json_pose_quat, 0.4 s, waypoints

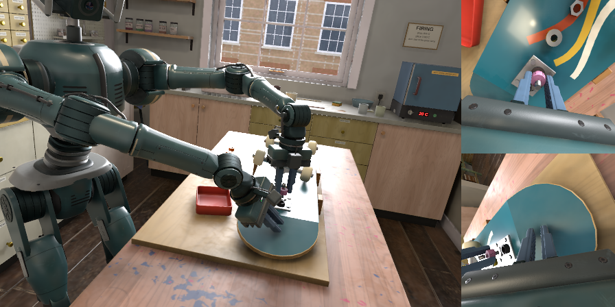R 640 136 70, 36 60 -72, 18 -80 -57, 11. L 584 267 105, -1 0 -100, 65 76 0, 24. Base. Camera 946 -551 492, -53 78 -32, 81 58 10
{"right": {"position": [0.640, 0.136, 0.070], "rotation": [0.315, -0.926, -0.029, -0.206], "gripper": 0.011}, "left": {"position": [0.584, 0.267, 0.105], "rotation": [0.005, -0.344, -0.939, -0.001], "gripper": 0.024}, "base": [0.000, 0.000, 0.000]}

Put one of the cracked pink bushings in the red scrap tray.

{"right": {"position": [0.639, 0.136, 0.067], "rotation": [0.313, -0.927, -0.030, -0.204], "gripper": 0.012}, "left": {"position": [0.579, 0.264, 0.163], "rotation": [0.004, -0.344, -0.939, -0.001], "gripper": 0.000}}
